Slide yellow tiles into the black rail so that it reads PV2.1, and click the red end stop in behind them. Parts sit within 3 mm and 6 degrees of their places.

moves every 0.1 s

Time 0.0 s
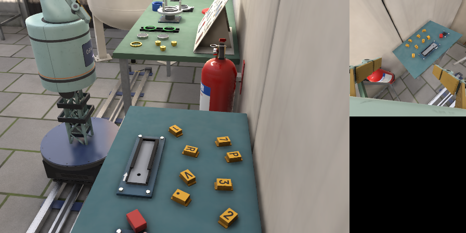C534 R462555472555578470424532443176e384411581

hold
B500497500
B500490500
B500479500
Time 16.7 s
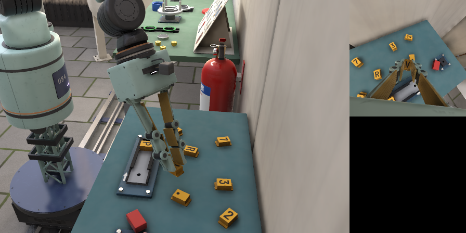C534 R499619386534587465433496426023e428448465

R473505494500482499500
R479500490501485499500
R480504492501485500500
R478506492503485501500
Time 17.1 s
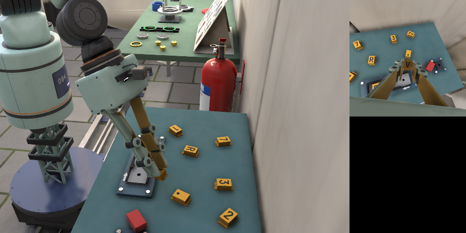C534 R489621382542587475454497411023e418448457

R479505490502483501500
R478506490503482502500
R479506490502482503500
R482508492502485504500
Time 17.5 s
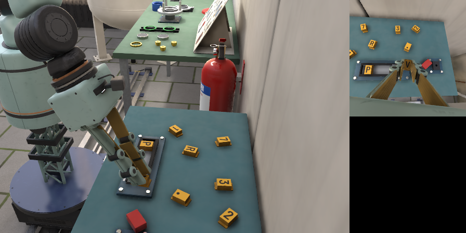C534 R480623378544589490479500402023e410452448

R489513497501491503500
R496513502500496502500
R500508505499499501500
R501503505
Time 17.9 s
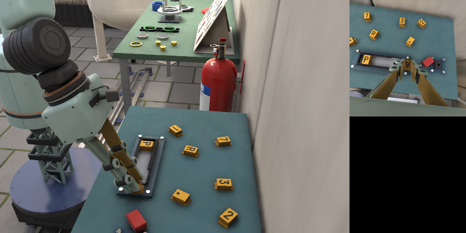C534 R477628378543590495488500401023e410456444

hold
R500500501
hold
hold
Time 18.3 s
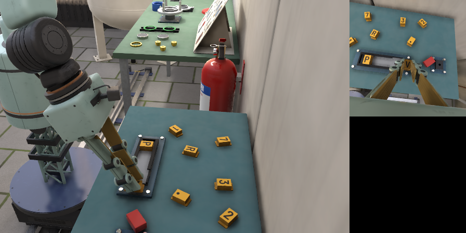C534 R477628379542590495488500401023e410455445

R500500503
R500500507
R501500512
R502501516
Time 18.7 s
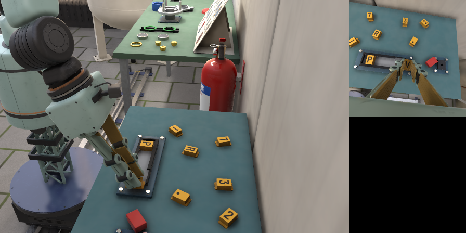C534 R477628383542590494488500401023e410454446

R503502519
R503502520
R503501522
R503501524
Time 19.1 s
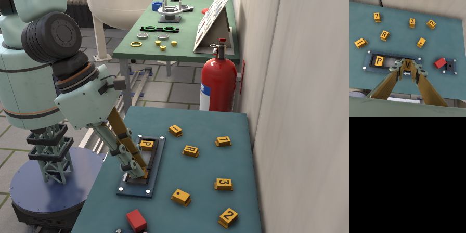C534 R478628392542590494487499401023e412452450

R503501526
R504501528
R504501527
R503501524
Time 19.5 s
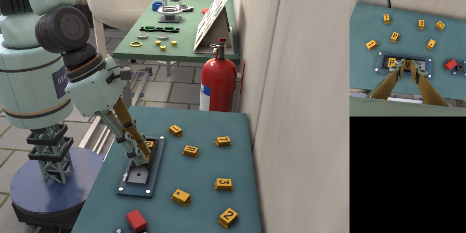C534 R480628403542590494487499401023e414448455

R502501521
R502501519
R502501514
R502501510501499500510
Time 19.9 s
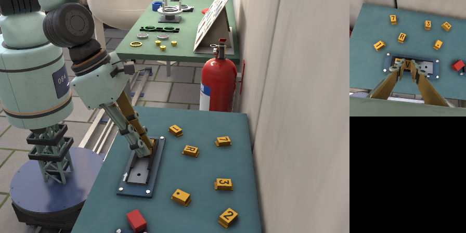C534 R481628410542591494487499401023e416446459

R501501505501499500508
hold
R500500499500500500500
hold
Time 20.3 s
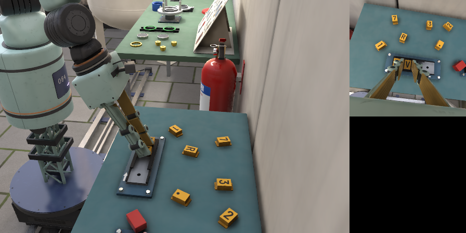C534 R481629411542591495488500401031e416446459

hold
hold
R500492500
R501485498500499500511
